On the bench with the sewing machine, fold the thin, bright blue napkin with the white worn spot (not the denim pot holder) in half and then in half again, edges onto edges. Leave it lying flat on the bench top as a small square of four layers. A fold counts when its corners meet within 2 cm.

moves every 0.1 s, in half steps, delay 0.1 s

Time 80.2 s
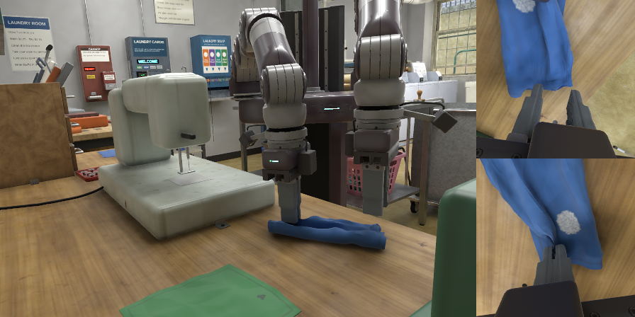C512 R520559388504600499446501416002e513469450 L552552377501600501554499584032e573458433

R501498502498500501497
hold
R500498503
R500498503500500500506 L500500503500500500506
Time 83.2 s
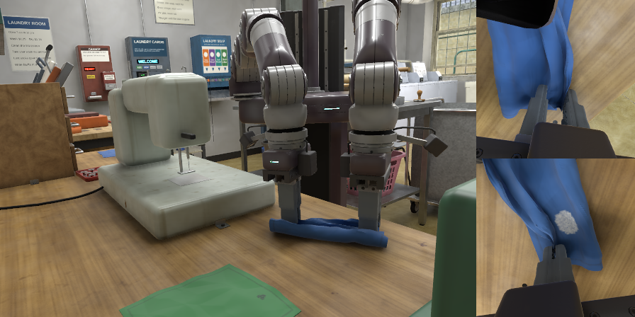C512 R520559388503600498446500416002e514469450 L551561379500600500549500587022e571464433

L501482489500500500496
L497486484
L496494480500500500496
L496500480
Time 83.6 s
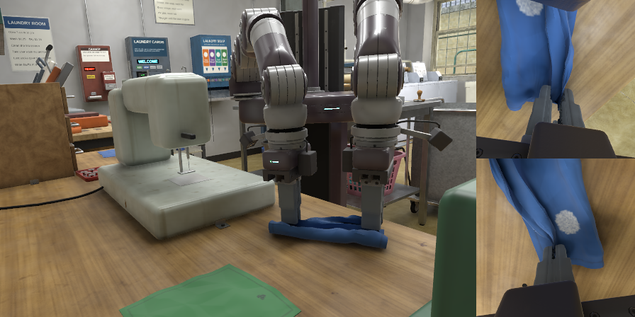C512 R520559388503600498446500416002e514469450 L551558377500600500548500587014e572464432

Re499504498 L499506486499500498497e498522488
Re499504498 L498506491e497512490
L499504498498500501497
hold
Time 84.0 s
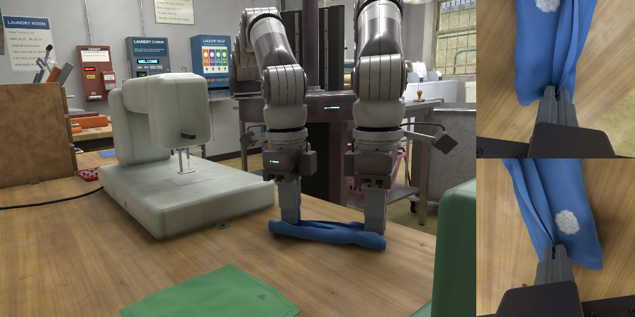C512 R520559388503600498446500416002e514469450 L550559373501600500548500588004e571468430

hold
L500498503
R498496501499500498500 L498496501
R496480495494500499500 L494480492494500502506
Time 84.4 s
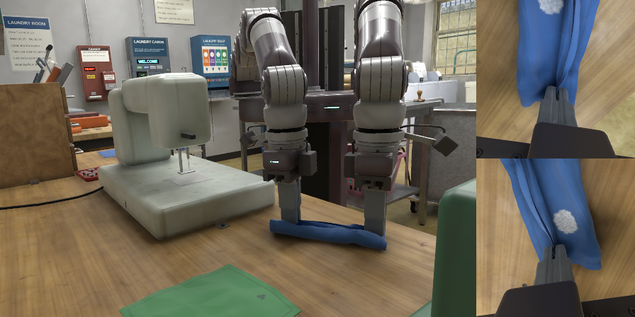C512 R520559388503600498446500416002e514469450 L550560373500600500548500588002e571468430

R491460486489500499500 L490462482488500504500
R484444474484500500500 L484446471484500505500
R478442464482500500500 L478442461479500506500
R472456453479500499500 L472452450478500508500
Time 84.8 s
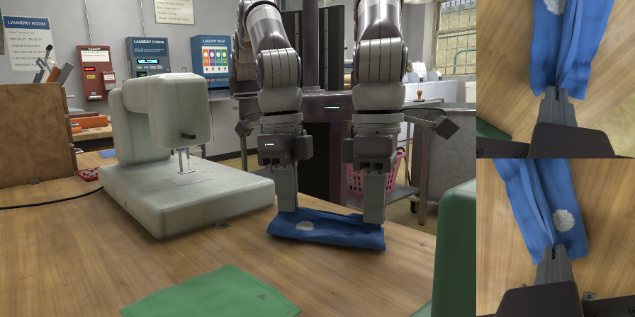C512 R518551383504599490446493416002e512463451 L548552368497600491548510587002e571463431

R470478450479500499500 L470472447478500508500
R476506458486500501500 L475502453482500507500
R484526474 L484524471488500504500
R501528504503500500500 L501528502500500500500
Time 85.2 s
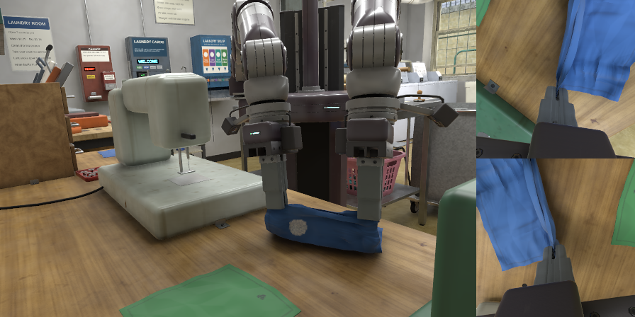C512 R513548375504598479446484417002e509464451 L542547358492597479548522585002e570465431

R517518533509500498500 L517522530510500497500
R524512545510500500500 L523514544513500494500
R520510540511500501500 L521512542513498494500
R510506525 L513506525
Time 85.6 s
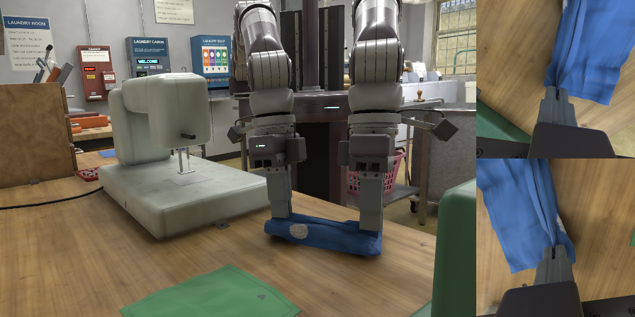C512 R515553379504599484446488417002e510465451 L545553363494599484548517586002e571466430

L506502511504500499500
hold
L500498503
R502498506502500499500 L499500506
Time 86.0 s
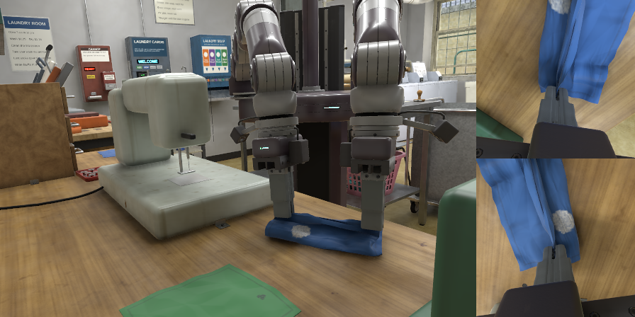C512 R516554381504599486446490416002e511464451 L546554364495599487548514587002e571465430

R508508519508498501500 L503510516506500498500
R512518531514498501500 L507522525511500494500
R512526531513498503500 L507530525509500495500
R509528524 L507528518506500498500
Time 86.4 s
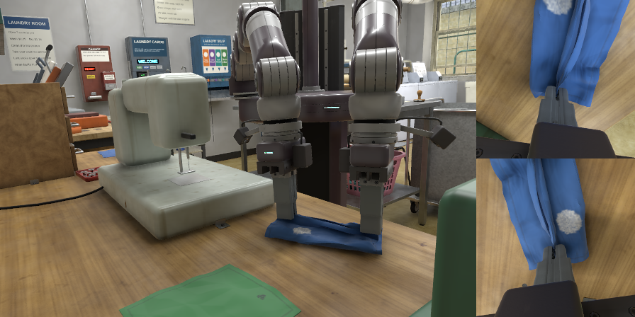C512 R518557385504600493447496415002e512466451 L547557368497600492548508587002e571467430

R504518515 L503516510
hold
R500498503
R500498503502500499500
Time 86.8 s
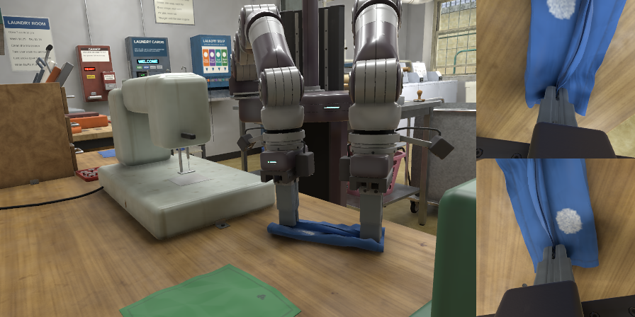C512 R519560387503600494447497415002e513467450 L547560369498600494548507587002e570469430

hold
hold
R500500503498500501526 L502498506500500500528
R501500504
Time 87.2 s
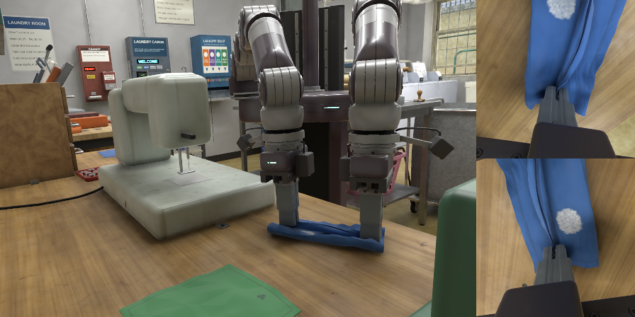C512 R519560387504600495447497415005e513468450 L547560369498600494548507587005e570469430

L501496504
R501496504
hold
hold
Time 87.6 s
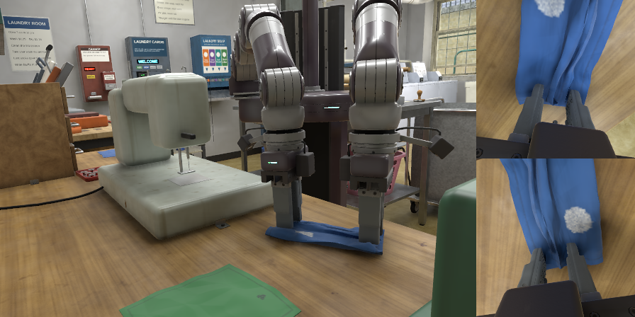C512 R519560387503600494447497415028e513467450 L548560370498600494548507587030e571468430

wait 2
R496500501501498494496 L502500499500500500496
R494500499502498490500 L500500497
R494500499502500493496 L500500497498500501496
R497498500500500497500
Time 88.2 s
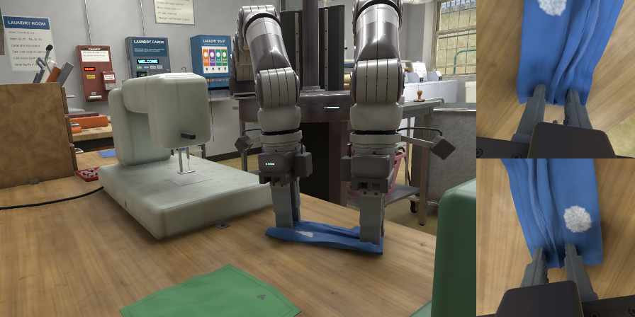C512 R519560387506600495448499415024e512468450 L548560369498600494548506587026e571470430

R500498503499500498497 L500498503500500500496
hold
R500498503500500500500 L500498503
hold
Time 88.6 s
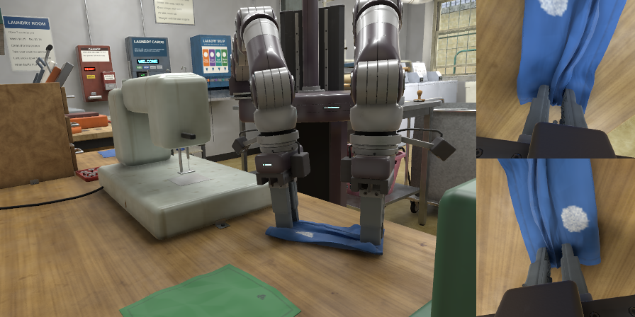C512 R518560387508600495448500415017e511468450 L548561369497600494548507587018e571470430

hold
hold
R500500503 L500500503
R500504503 L500504503
R500506503 L500506503
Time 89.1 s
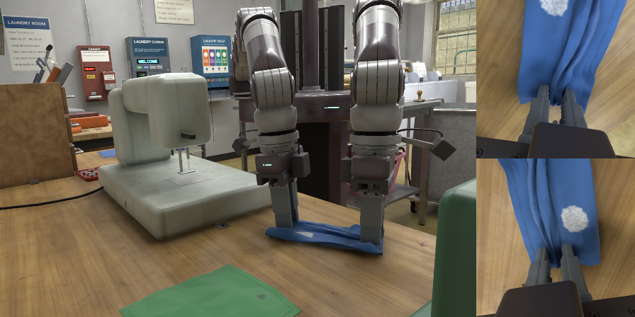C512 R518560387508600495448500415017e511468450 L548561369497600494548507587018e571470430

R501504502 L501504502
hold
hold
L500504503
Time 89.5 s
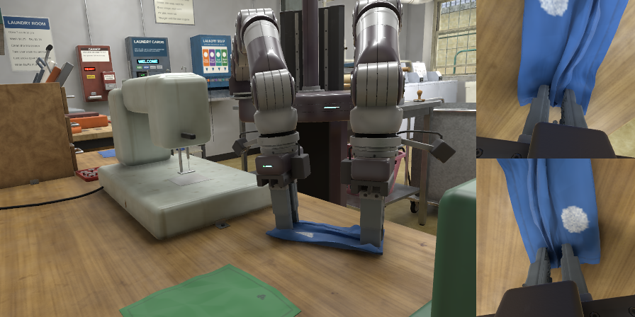C512 R518561387508600495448500415017e511469450 L548561369497600494548507587018e571471430

hold
R500504503
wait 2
R505504509501500502500 L505506509502500499500
R511506522503500503500 L511506520506500498500
R515504531504500505500 L515506531507500496500
R516504536505502506500 L518506534509500495500
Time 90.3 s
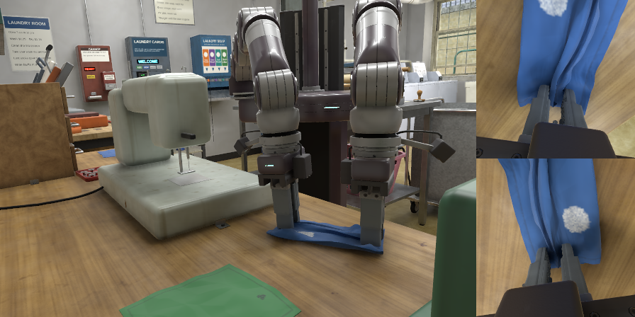C512 R519561388506600496448499415017e512468450 L548561370498600495548505587018e571470430

R513504528504502505500 L513504528507500496500
R507504515503500503500 L508504516
hold
hold
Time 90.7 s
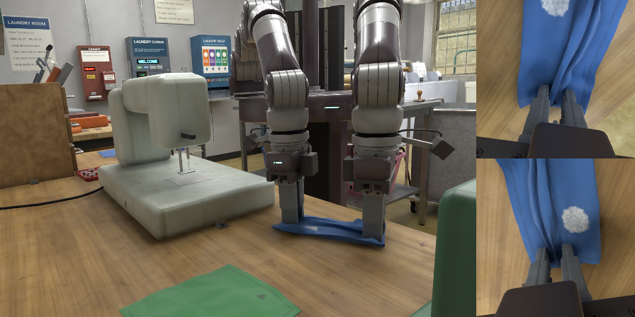C512 R522561393503600497447499415017e515464451 L551562374500600499548501588018e571467430

hold
R500504503502500499517 L501504504502500499522
L501506504
hold
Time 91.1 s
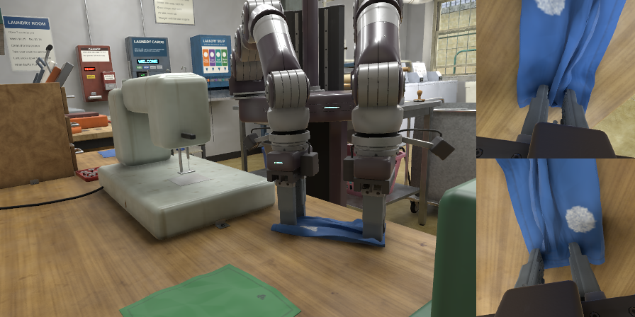C512 R522561393503600498447500415034e515464451 L551562374500600499548501588035e571467430

hold
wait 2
R500490503 L501494504
R500476503 L501482504
R502460506 L502468506
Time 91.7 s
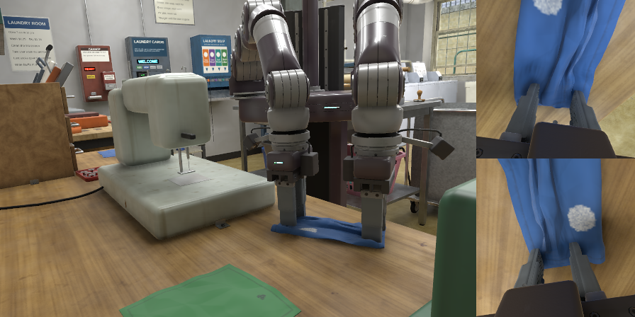C512 R522561393503600498447500415034e515464451 L551561375501600500548500588040e571467430

R504452515 L505462509
R504456515 L506466513
R504470512 L504474512
R502484506500500500500
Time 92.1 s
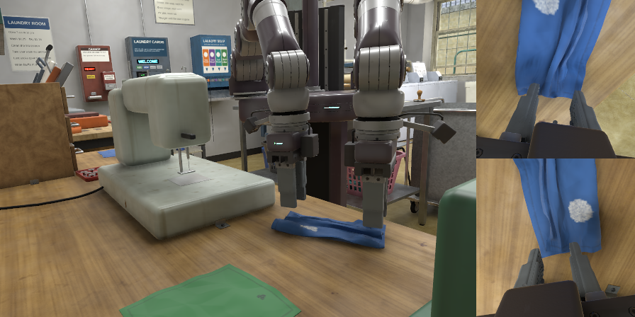C512 R522552395503600498447500415034e515456454 L551555376501600499548500588040e572460432

hold
hold
L500498503
R501500502500500500526 L501498504500500500520
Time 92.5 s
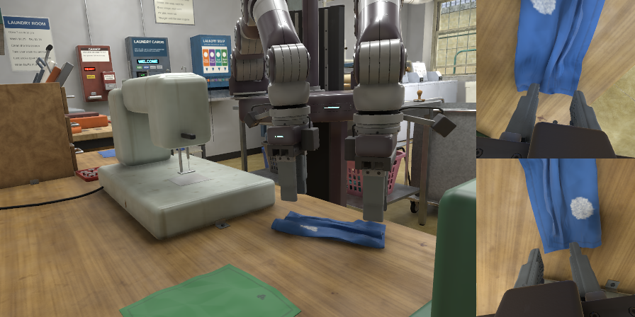C512 R523551395503600498447500415034e515454454 L552554376501600500548500588040e572459432

R507510499 L499506506501502502500
R513522497 L499516506501506502500
R518532493 L499524506500508500500
R518536493 L498524504500506500500
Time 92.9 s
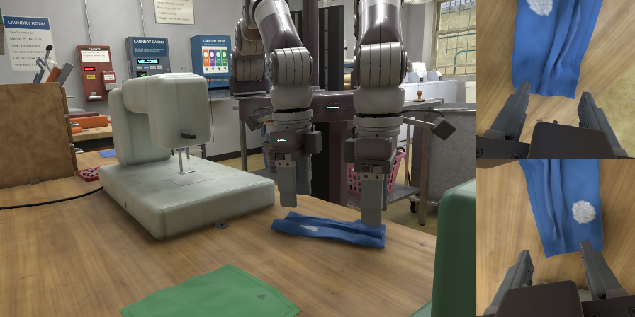C512 R524553395503600498447500415060e516457453 L552555377500600500550500587060e572460432

R513532497 L498522507
R506526501 L499516506
R501514502 L500508503
R500504503
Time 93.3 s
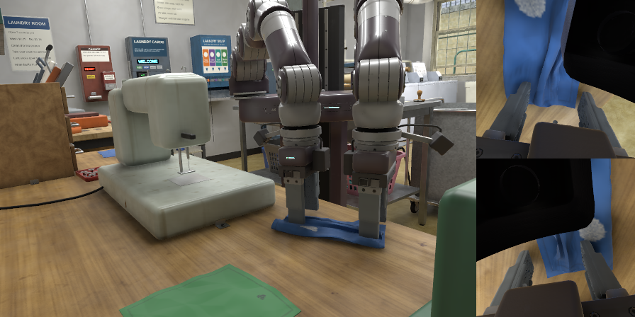C512 R527560393503600498447500415060e518463452 L551560378500600501552499585060e572463431

hold
hold
R501498507 L503498510
R504498512 L508498516
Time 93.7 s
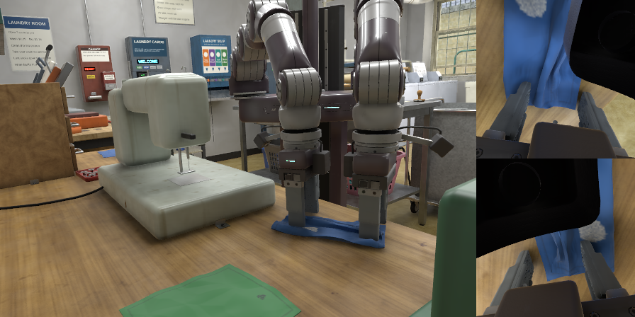C512 R527561394503600498447500415060e518464452 L552561377500600501552499585060e572463431

R507498515501500502500 L511496520
R507498515 L508498519
R506498513 L508498519
R503498513 L508498516
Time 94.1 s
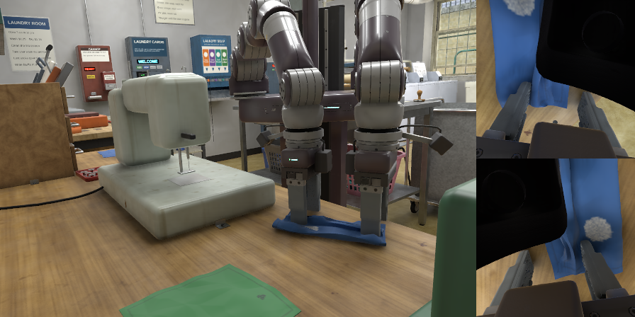C512 R528561396502600499447500415060e519462452 L553561381500600501552500585060e572460432

R502498509 L504498512
L502498506
R500498503
hold
L500498503
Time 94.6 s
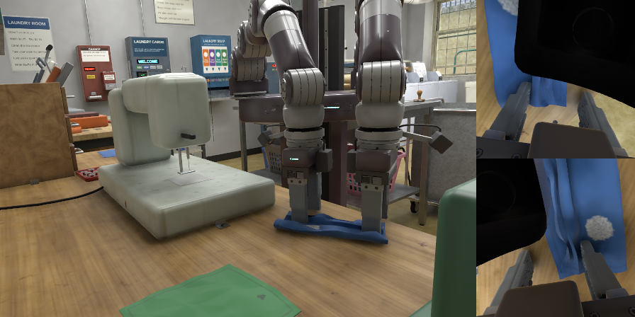C512 R529561397502600499447500415060e519461453 L554561383500600501552500585060e573458433

L500498510
L501498514
L504496517
L503496516
